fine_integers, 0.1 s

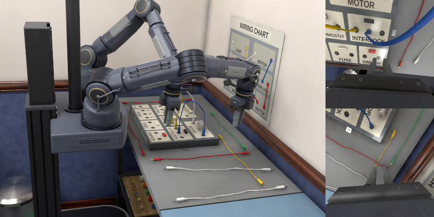R 601 -234 141, -4 8 -100, 85 53 1, 19. L 337 -126 112, -9 0 -100, 3 -100 0, 19. Base. Camera -104 -1508 750, 27 89 -37, 96 -27 6
60137,-23393,14102,-14914,-26798,-834,1858,33731,-12624,11194,31370,520,-1449,1858,0,0,0

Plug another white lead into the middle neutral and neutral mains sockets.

60135,-23239,14133,-14914,-26797,-832,1858,33732,-12479,11214,31367,521,-1445,1858,-1,-511,-2
